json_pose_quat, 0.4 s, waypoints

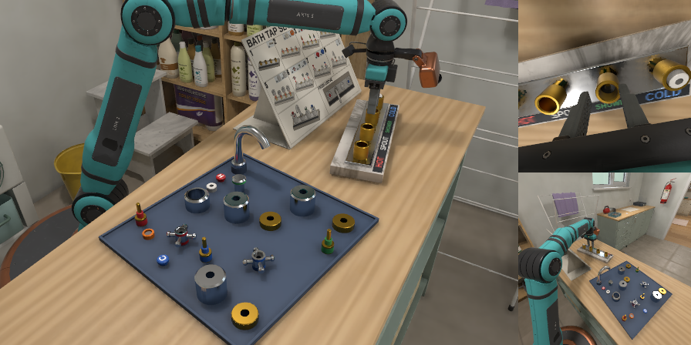R 840 29 88, 0 0 -100, 32 95 0, 38. Base. Camera 567 -1078 652, -2 82 -58, 100 2 -1
{"arm": {"position": [0.840, 0.029, 0.088], "rotation": [0.002, -0.160, -0.987, 0.001], "gripper": 0.038}, "base": [0.000, 0.000, 0.000]}

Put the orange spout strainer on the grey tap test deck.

{"arm": {"position": [0.766, -0.116, 0.103], "rotation": [0.001, -0.161, -0.987, 0.000]}}
